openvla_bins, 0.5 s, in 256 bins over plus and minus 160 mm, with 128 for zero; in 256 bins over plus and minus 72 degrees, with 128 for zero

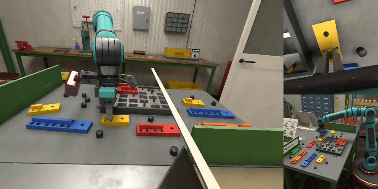R -118 76 490, -7 92 40, 9 40 -91, 11. Camera 303, 7 -92 -39

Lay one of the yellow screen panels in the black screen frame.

134 77 124 128 129 128 1
